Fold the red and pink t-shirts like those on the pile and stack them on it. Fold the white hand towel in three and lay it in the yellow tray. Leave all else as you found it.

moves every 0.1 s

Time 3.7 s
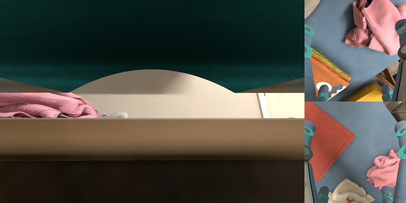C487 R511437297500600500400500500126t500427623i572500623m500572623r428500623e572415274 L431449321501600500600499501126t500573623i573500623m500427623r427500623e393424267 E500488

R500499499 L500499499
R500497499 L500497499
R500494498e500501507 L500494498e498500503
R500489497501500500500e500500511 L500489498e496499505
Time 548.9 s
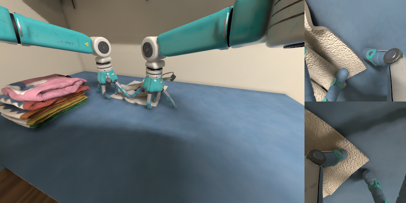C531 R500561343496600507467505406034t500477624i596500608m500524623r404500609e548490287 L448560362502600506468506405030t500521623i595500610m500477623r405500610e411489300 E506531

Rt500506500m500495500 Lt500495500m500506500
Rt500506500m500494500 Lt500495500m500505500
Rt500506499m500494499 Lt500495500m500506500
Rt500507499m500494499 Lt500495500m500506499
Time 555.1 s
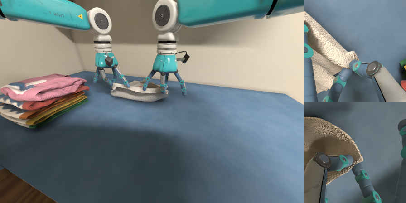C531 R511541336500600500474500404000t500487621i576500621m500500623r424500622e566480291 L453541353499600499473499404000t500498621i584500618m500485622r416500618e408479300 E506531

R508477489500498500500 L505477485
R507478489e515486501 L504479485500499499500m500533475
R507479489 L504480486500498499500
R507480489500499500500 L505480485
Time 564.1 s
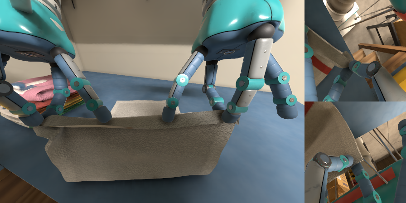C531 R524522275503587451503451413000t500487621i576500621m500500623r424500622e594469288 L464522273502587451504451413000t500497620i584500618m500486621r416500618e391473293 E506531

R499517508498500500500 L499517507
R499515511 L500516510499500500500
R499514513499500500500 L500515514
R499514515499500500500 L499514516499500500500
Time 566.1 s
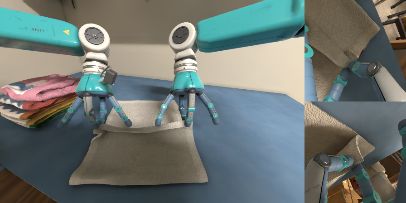C531 R523547299503582443503443418000t500487621i576500621m500500623r424500622e579485289 L463547297503582443503443418000t500497620i584500618m500486621r416500618e399488295 E506531

R500506503 L499506503499501500500
R499508504 L500508504
R499508504 L500508504
R500508504 L500508504
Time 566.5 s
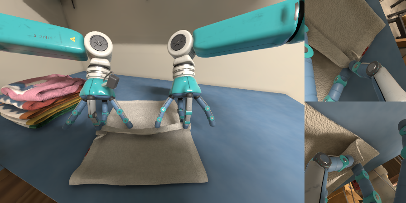C531 R523551301503582443503443418000t500487621i576500621m500500623r424500622e577487289 L463551299502582442503442419000t500497620i584500618m500486621r416500618e401490295 E506531

R500507504500500501500 L500508504
R499507504 L500507504
R499507504 L500507504
R500504502
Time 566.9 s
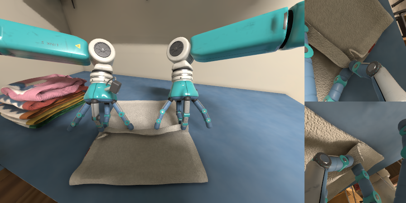C531 R522555303502582443504443418000t500487621i576500621m500500623r424500622e575490289 L463555301502582442503442419000t500497620i584500618m500486621r416500618e402492296 E506531

hold
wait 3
Rt500519487i501500499m500469470r498500499 Lt500484485i501500499m500529479r498500499
Rt500508495i509500495m500489487r490500495 Lt500500496i504500497m500515491r496500497
Rt500493501i513500493m500515499r484500490 Lt500516501i510500492m500496500r491500493
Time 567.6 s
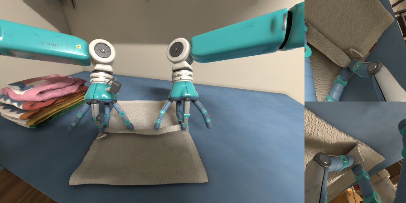C531 R523555303502582443504443418000t500488620i577500621m500501623r422500621e575490289 L463555301502582442503442418000t500499620i585500618m500487621r415500618e402492296 E506531

R500498500499500500500t500488503i517500490m500524500r485500490 L500498500t500525503i509500493m500488502
R500497500t500485504i514500490m500525500r489500492 L500497501501499501500t500526503i508500494m500485503
R499496500t500491502m500517501r493500495 L500497501t500516502i505500496m500489503
R500495502502500500500t500497501m500507501r495500497 L500496502502500500500t500505500m500496501
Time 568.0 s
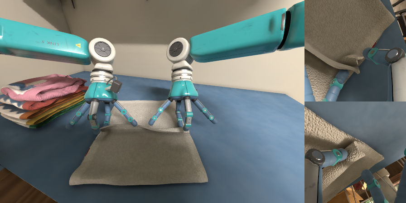C531 R522554304502582442504442419036t500475623i594500611m500524622r406500611e574490289 L463554301502582443504443418036t500525623i595500610m500476623r410500614e402492296 E506531

R500494504504501500500i502500498m500501501 L500494503503500500500
R500492506504501500500t500501500i502500498 L500492506504500500500t500499500
R499490507504500500500r499500499 L499491507504500500500
R499488508504500500500i502500498 L499489508504500500500
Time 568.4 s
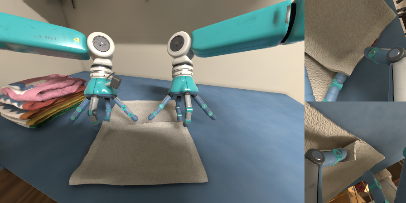C531 R522552306502585447503447416037t500475623i593500612m500525623r405500610e575487289 L462552304502585447504447415037t500525623i596500609m500475623r410500614e402490296 E506531

R500487507504500500500i502500498 L499487508504500500500
R500487506506500500500i502500498e505486502 L500486506506500500500r497500497
R500485505509500500500i502500498 L500485505508500500500
R500483504510500500500i502500498 L500483504510500500500
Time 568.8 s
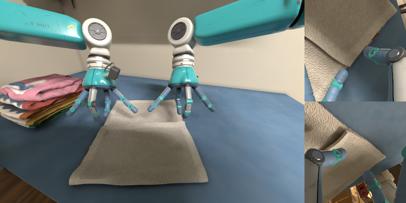C531 R522546310502589455503455411037t500475623i591500613m500525623r405500610e577482290 L462546307502589455504455411037t500525623i596500609m500475623r410500614e400485296 E506531

R500482504509500500500i502500498 L500483504509500501500r496500497
R500488502 L500489502505500501500e498488501
L500495500502500500500
R500499499500500500500i504500497 Lr497500497
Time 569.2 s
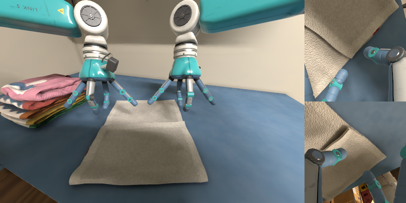C531 R522542311502592462503462408037t500475623i590500614m500525623r405500610e579478291 L462542309501593463504463407037t500525623i596500609m500475623r407500611e399480297 E506531

Lr497500497
R500498500501500500500 L500498501r497500497
R500496507503500500500i503500497 L500495508502500500500r498500498
R499493515505500500500i503500497 L500493515505500500500
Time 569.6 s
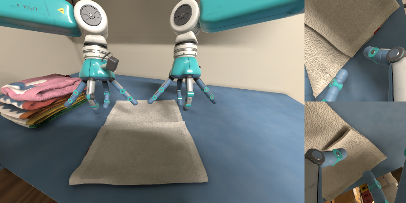C531 R522541313502593464503464407037t500475623i593500611m500525623r405500610e579477291 L462541310501593464504464407037t500525623i596500609m500475623r407500611e399480297 E506531

R499492519505500501500i503500497 L500492519506500500500
R499492520506499501500 L500492520505500500500r498500498
R499492520506499500500i503500497 L500492520505500500500r496500496
R499493519506500500500i503500497 L500493519506500500500
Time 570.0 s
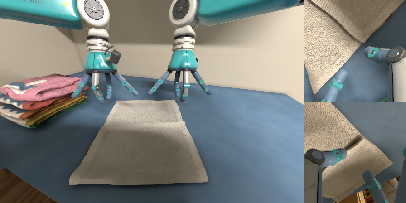C531 R522539322501596471504471404037t500475623i593500612m500525623r405500610e576475291 L462539319501596471504471404037t500525623i596500609m500475623r408500613e401478298 E506531

R499494519506500500500 L500494519506500500500
R499495519506500500500 L501495520506500500500
R499496520506500500500 L501496520506500500500
R500497520506500501500 L501497519506500501500
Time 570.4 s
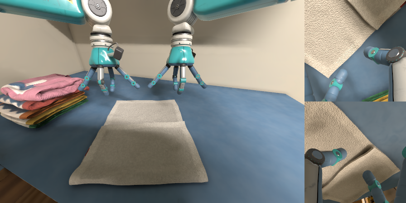C531 R521537331501598480504480402037t500475623i592500612m500525623r405500610e573474291 L462537328501598479504479402037t500525623i596500609m500475623r408500612e403476299 E506531

R499498519506500501500 L500498519505500501500
R500498519505500500500e488496500 L500499519505500500500
R499499519505500500500 L501499519505500500500
R499499520505500500500 L501499519505500500500
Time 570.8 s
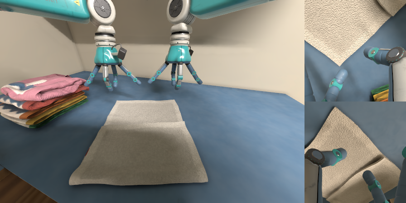C531 R521537339500599487505487401037t500475623i592500612m500525623r405500610e568473292 L462537337500599487504487401037t500525623i596500609m500475623r408500612e407476300 E506531

R500499520504500500500 L501499520505500500500
R499499519504500500500 L501499520504500500500
R498500519505500500500 L500499519504500500500
R499500518505500500500 L500500517504500500500
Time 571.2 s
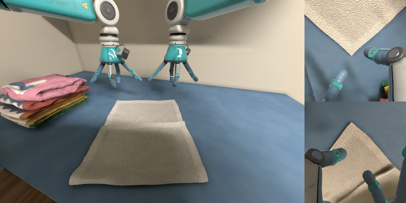C531 R521538347500600492505492400037t500475623i592500612m500525623r405500610e559475291 L462537345500600492504492400037t500525623i596500609m500475623r408500612e411476301 E506531

R500499511 L500499511503500500500
hold
hold
R500498499
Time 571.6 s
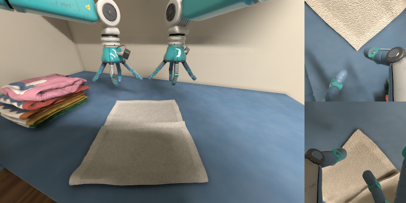C531 R521538352500600496505496400037t500475623i592500612m500525623r405500610e554475290 L462538349500600495504495400037t500525623i596500609m500475623r408500612e412476302 E506531

hold
R500499499 L500499499
R500504499e502510500 L500504499e500506500
R500513499e503524501 L500513499e500515501
R500521499e503535501 L500521499e499523501
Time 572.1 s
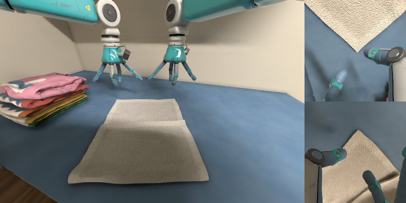C531 R520538352500600496505496400037t500475623i592500612m500525623r405500610e555477290 L462538349500600495504495400037t500525623i596500609m500475623r408500612e412476302 E506531

R500524500e502537500 L500524499e499526501
R500525499e501535500 L500524499e499526501
R500522499e502531500 L500521499e499523501
R500516499e503529501 L500516499e498520502
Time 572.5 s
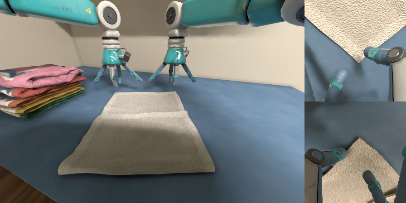C531 R521540351500600496505496400037t500475623i592500612m500525623r405500610e556484290 L463539349500600495504495400037t500525623i596500609m500475623r408500612e411478302 E506531

R500508499e504524501 L500508499e498515502
Re502512500
R500497499
hold
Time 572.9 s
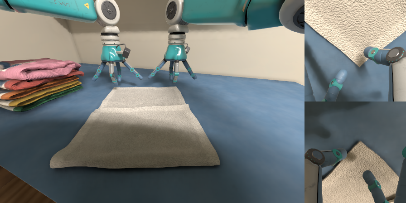C531 R521537351500600496505496400037t500475623i592500612m500525623r405500610e556484291 L463537349500600495504495400037t500525623i596500609m500475623r408500612e411476303 E506531

hold
hold
R501503499 L499502500
R501506499 L497505501
